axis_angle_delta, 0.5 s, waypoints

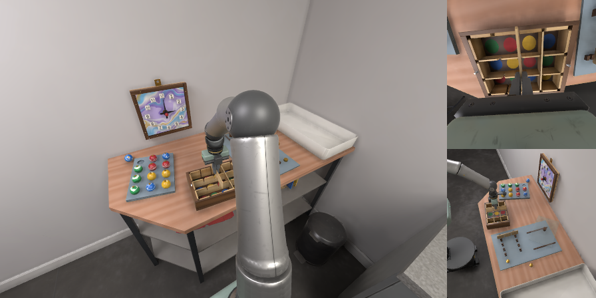R 532 -132 119, 0 0 -100, -11 -99 0, 3. Camera 8 109 703, 69 -37 -62, -47 -88 0

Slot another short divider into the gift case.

position: 0.0 0.1 -1.5; rotation: 0.52 -0.51 -0.69 0.5; gripper: 0.0
